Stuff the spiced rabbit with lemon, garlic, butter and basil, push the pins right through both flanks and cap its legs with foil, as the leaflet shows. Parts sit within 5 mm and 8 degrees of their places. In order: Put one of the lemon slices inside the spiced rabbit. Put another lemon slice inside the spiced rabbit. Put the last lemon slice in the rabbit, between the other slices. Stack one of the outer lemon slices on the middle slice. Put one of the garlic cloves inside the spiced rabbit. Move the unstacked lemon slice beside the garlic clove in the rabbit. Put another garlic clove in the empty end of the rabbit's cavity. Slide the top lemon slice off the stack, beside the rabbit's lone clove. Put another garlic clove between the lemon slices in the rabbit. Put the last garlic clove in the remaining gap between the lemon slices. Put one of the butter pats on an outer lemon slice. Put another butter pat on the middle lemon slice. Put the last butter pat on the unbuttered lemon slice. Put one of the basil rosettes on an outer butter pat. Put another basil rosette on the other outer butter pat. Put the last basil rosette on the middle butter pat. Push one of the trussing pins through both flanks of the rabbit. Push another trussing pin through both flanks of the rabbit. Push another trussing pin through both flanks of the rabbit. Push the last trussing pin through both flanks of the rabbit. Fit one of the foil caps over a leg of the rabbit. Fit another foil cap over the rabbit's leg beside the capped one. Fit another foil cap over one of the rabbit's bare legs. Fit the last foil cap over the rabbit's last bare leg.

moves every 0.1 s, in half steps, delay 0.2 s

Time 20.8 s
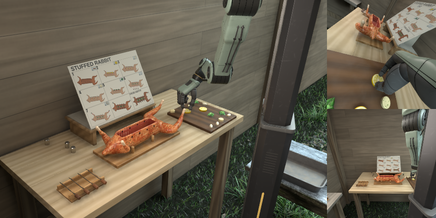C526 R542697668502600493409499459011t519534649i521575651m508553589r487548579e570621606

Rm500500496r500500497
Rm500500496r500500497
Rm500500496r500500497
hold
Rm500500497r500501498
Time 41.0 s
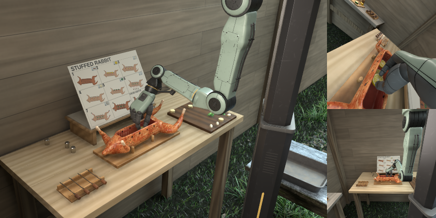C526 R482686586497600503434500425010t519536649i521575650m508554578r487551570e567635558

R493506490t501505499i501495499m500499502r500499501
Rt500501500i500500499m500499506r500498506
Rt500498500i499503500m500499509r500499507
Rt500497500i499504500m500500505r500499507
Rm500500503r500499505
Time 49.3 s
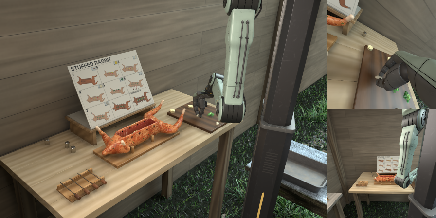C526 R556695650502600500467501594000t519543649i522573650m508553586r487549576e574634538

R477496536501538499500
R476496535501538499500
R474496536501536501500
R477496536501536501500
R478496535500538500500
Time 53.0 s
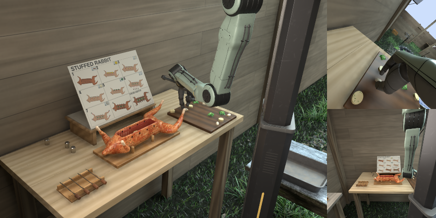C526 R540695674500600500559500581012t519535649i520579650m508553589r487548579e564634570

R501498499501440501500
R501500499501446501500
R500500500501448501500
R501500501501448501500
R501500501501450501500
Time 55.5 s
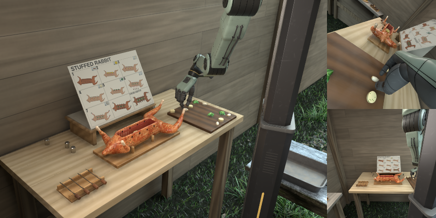C526 R540695674499600500433500425012t519534649i520578650m508553589r487548579e566613618

hold
R503510497500496500500
R504520496500492503500
R505522494499490504500
R507518496499492501500
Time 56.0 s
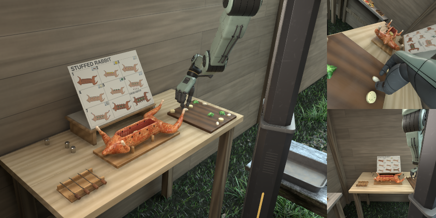C526 R540697673499600500437499423012t519534649i520578650m508553589r487548579e566612619

R504510498500496500500
R500504497500498500500
R500504497
Rt500501500i500497500
Rt501504500i501494500
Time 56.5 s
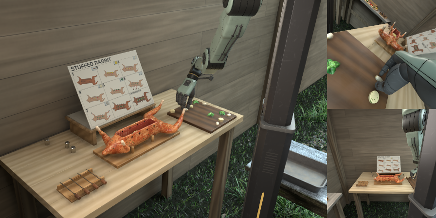C526 R541699672498600500440498420011t519535648i520578650m508553589r487548579e565610621

Ri501494500
Rt500505500i501493499
Rt500505500i501493500
Ri501494500
Rt500505500i500495500
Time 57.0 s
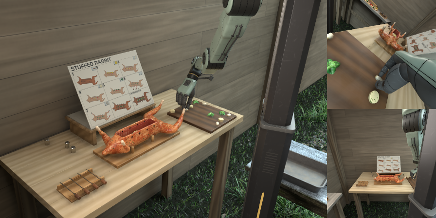C526 R541699672498600500440498420004t519538649i521570650m508553589r487548579e565610621

Rt500503499i500496499
Rm500500498r500500498
Rm500500497r500500497
hold
Rm500500498r500501498
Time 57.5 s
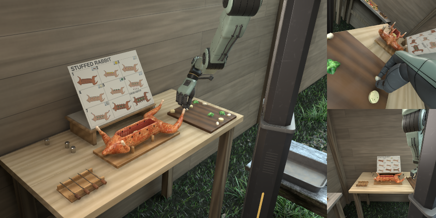C526 R541699672498600500440498420003t519538649i522568651m508553587r487548578e565610621

hold
R500504497
R500496497
R498486496
R495476490503504503500t501504499m500500499
R491472483506508503500
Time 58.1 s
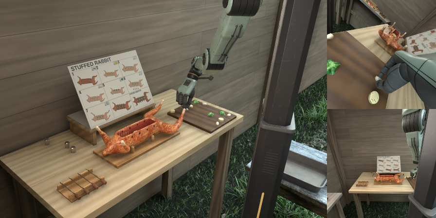C526 R541698672498600499440498420003t519538649i522568651m508553585r487549576e566611620

R489472476507510501500
R483474468507510501500
R476478458509512503500
R473480453509512503500
R470478447506512503500
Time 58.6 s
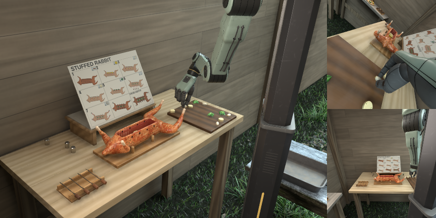C526 R537690665496600507433503426002t519539649i522568651m508553585r487549576e567623602

R463474435504514501500
R455472422504514501500
R449470414501510501500
R444470411500506503500
R441472411499502501500
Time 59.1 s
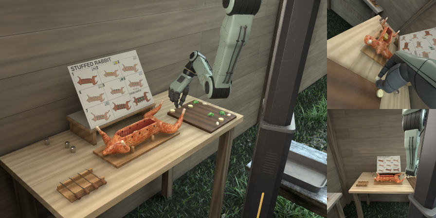C526 R526683647496599513425506434002t519539649i522568651m508553585r487549576e567632580

R439472410499496501500
R438474409499492501500
R438478409496490502500
R438482409496490502500
R436486410496490502500
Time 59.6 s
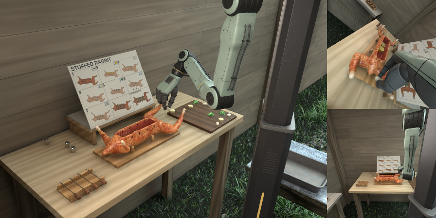C526 R509675622496599512427506432002t519539649i522568651m508553585r487549576e567635564

R438492411499492501500
R441498414
R451500429
R466502449
R481502474500500503500
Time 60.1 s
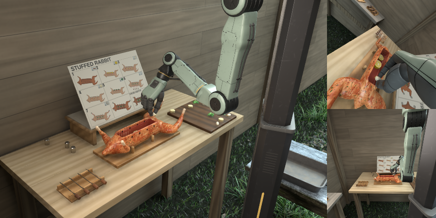C526 R494674599496599512431506428002t519539649i522568651m508553585r487549576e570636557

hold
R499500499
hold
R500500500499500501500
R500500500
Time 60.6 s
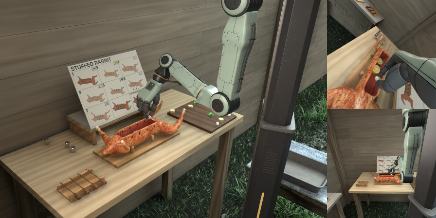C526 R491674595495599512431505428002t519539649i522568651m508553585r487549576e571636556

R500510500
R501528499
R501542499
R500548500
R500548500
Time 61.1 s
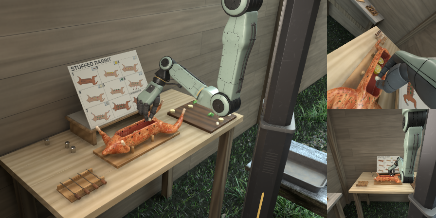C526 R491679595495599512431505428002t519539649i522568651m508553585r487549576e572636555

R500546500
R500538500
R500526500
R500516500t500502500i500498499
Rt500501500i500499500
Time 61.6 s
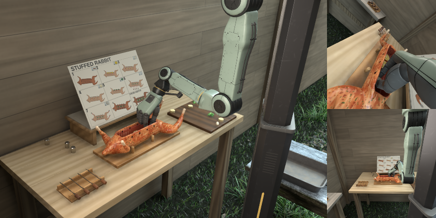C526 R491691595495599512431505428002t519539649i522568651m508553585r487549576e572636554

Rt500499500i500501500
hold
Rt500499500i500501500
Rt500498500i500502500
Rt500496500i499504500
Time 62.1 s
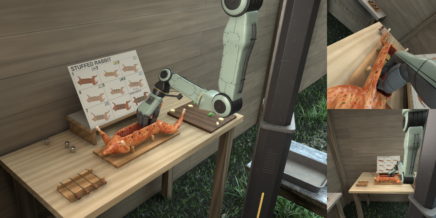C526 R491691595494599512431505428004t519538649i521569651m508553585r487549576e573636554

Rt500497500
Rt500499500
Rt500501500
Rt500502500i500501500
hold
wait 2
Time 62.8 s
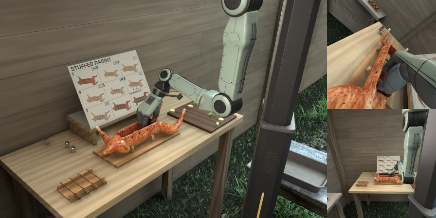C526 R491691595494599512431505428008t519536649i521574651m508553585r487549576e573636554

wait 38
R500488500
R499476499t500503500i500496500m499500505r500499504
R494476492500502503500t501506500i501493500
R487484485499506504500i501492500m500500504
R484492482497506506500t500505500i501492500
R485498483499506507500t500505500i501494499
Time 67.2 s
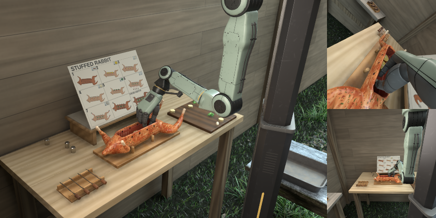C526 R490687594493599512430504429001t519540649i521569651m508553589r487548579e573636553

R487508488500506506500t500505500
R491516492t500505500
R498524496t500506499
R501524501t500503499i500499500
R506514508i499500500r500500499
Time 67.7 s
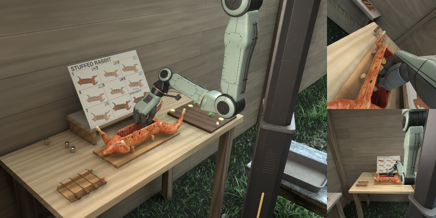C526 R487689591490599512427501432000t519545650i523561650m508553589r487548580e575636551

R512504514t500504499i500498500m500500499
R513500515t501505499i501496499m500500497r500500497
R512500517m500500496r500500497
R510500515m500500496r500500497
R512500514m500500496r500501497
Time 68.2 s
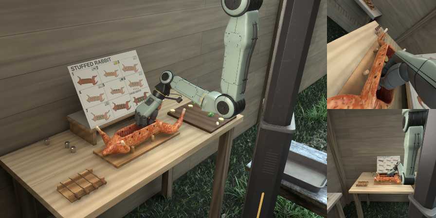C526 R489692594489599511427500432000t519547649i523562650m508553587r487548578e575636551

R507500510506504497500t500503499i500497499m500500498
R503500506511506491500
R502498504518506487500t500502499i500498500m500500501r500500501
R502498504521508484500m500500502
R502500504518508487500t501504498i501498499
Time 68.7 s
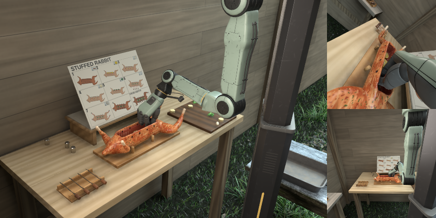C526 R491691597494598517425507434000t519546649i523561650m508553583r487549574e576636551

R502500504514506491500i501497499m500500499
R500500503508504494500t500503499r500500499
Rt500503499m500500498r500500498
R500502500
Rm500500499
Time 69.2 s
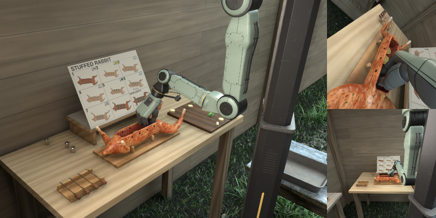C526 R492691598504595530423522440000t519547648i523562650m508553584r487549575e577636550

R500500500
R500490497
R497480494
R490474488496498502500t500498500i499502500m500500502r500500501
R480476478492494500500t500490500i498512501m500500505r500499504
R462484462486492500500t500485500i498518500m500500507r500499506
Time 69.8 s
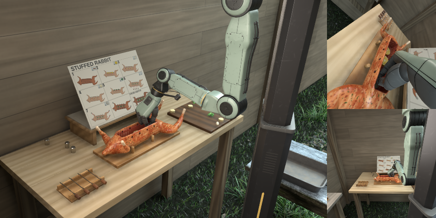C526 R491688597504595530423522440000t519547648i523562650m508553583r487549573e577636551

R450494448482490502500i498516500
R446500441480488503500
R444500439479488505500
R444500439479488505500
R449502444480490503500
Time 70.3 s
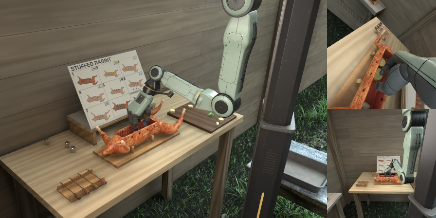C526 R479685584501599516429512431016t519532648i520581650m508553590r487548579e569636556

R459512456485492505500
R474522470489494503500
R490526485
R498522496
R500514500
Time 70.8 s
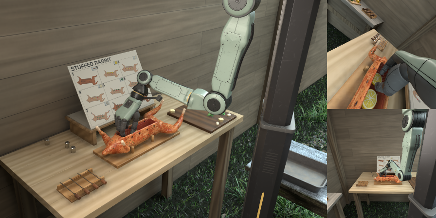C526 R468689571498600502434501425016t519531648i520580650m508553590r487548579e563635558

R499508499
hold
Rt500501500i500499500
Rt500504500i500496500
R499506499501500499500
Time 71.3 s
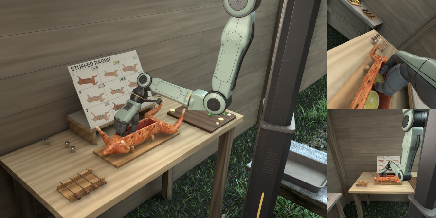C526 R469690571496600501434499425015t519532648i521579650m508552589r487548579e563635558

Rt500504500i500495500
Rt500503501i500500499
Rt500499500i500498499
Rt500503499i501494499m500500499r500500499
Rt500505498i501492498m500500496r500500496
